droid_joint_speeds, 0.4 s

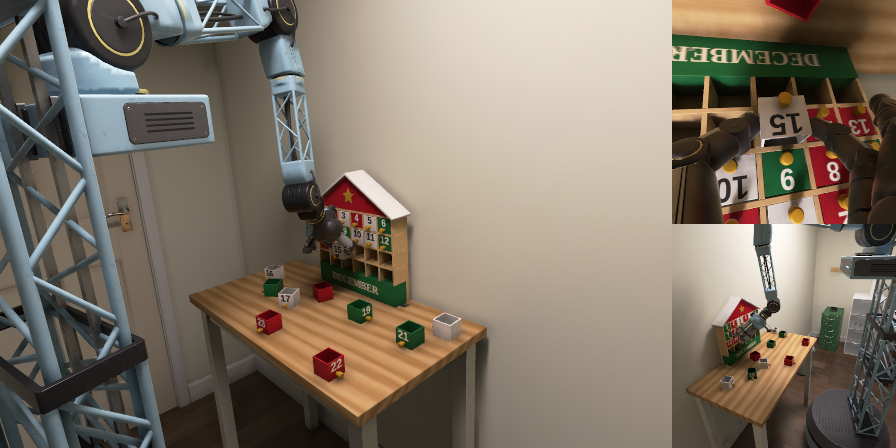R joints -9 73 -7 113 -6 -50 -66, 729 37 159, 68 8 -73, 7 98 18, 46, tips 0 -36 176, 30 95 176, 0 33 178, -30 95 176. Torso joints 859. Camera -294 -697 562, 78 57 -25, 57 -82 -7

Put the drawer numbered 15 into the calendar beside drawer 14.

[0.00, 0.00, 0.00, -0.03, 0.01, 0.04, 0.01, 0.80, 0.000, 0.000, 0.000, 0.000, 0.000, 0.000, 0.000, 0.000, 0.000, 0.000, 0.000, 0.000, 0.000]
